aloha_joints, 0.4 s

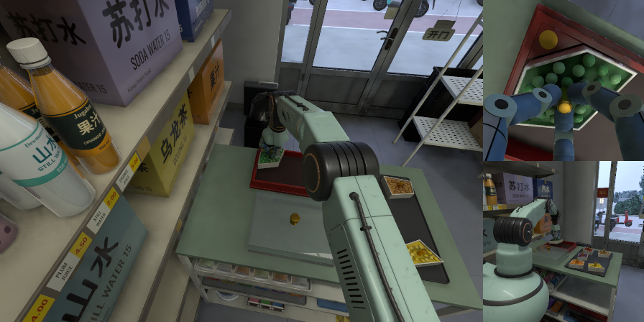R joints -18 64 41 -1 61 112, 682 226 74, 13 6 -99, -7 -100 -7, 8, tips 0 -11 147, 11 6 147, -11 7 146. Torso joints 294. Base. Camera 48 225 724, 65 12 -75, 19 -98 0
[-0.308, 1.119, 0.707, -0.022, 1.065, 1.957, 0.06, 0.000, -0.011, 0.147, 0.011, 0.006, 0.147, -0.011, 0.007, 0.146, 0.294, 0.000, 0.000, 0.000]

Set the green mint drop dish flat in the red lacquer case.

[-0.310, 1.146, 0.679, -0.023, 1.066, 1.959, 0.00, 0.000, -0.003, 0.143, 0.000, 0.000, 0.141, -0.002, 0.001, 0.141, 0.294, 0.000, 0.000, 0.000]
